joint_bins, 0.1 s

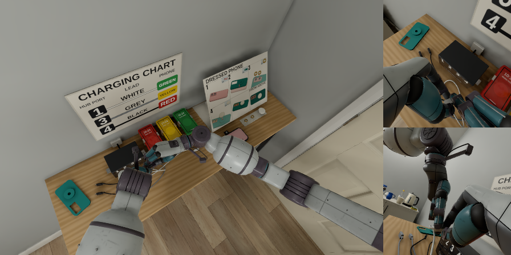R joints 51 10 -37 65 113 -49 -75, 775 168 120, 10 78 -62, 24 59 77, 0, tips 20 48 152, 25 68 154, 9 55 80. L joints 78 48 -77 96 60 -71 121, 758 191 116, 10 -61 -79, -45 -73 51, 4, tips 21 -40 153, 24 -73 155, 9 -56 79. Torso joints 549. Base. Camera 481 244 926, 36 -36 -86, -58 -81 9

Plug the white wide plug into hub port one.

128 128 128 128 128 128 128 0 128 128 128 128 128 128 128 128 128 128 128 128 128 128 128 128 8 128 129 128 128 128 128 128 128 128 128 128 128 128
